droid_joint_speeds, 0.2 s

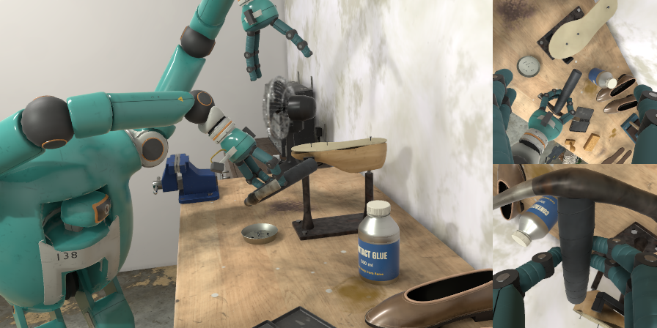R joints 142 8 -87 67 84 -58 -78, 498 311 1068, 53 42 -74, -85 18 -50, 25, tips 0 -20 145, 12 22 145, -12 22 147. L joints 21 145 26 72 -56 105 25, 419 420 1312, 27 22 -94, 92 23 32, 126, tips 0 75 145, 12 -74 147, -12 -74 147. Torso joints 417. Camera 1207 -354 1396, -74 61 -28, 65 75 -8

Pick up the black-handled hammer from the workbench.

[0.15, 0.03, -0.03, 0.12, -0.28, 0.23, -0.18, 0.92, 0.000, 0.000, 0.000, 0.000, 0.000, 0.000, 0.000, 0.000, 0.000, 0.03, -0.11, -0.11, 0.31, -0.07, -0.20, 0.40, 0.00, 0.000, 0.000, 0.000, 0.000, 0.000, 0.000, 0.000, 0.000, 0.000, 0.014]
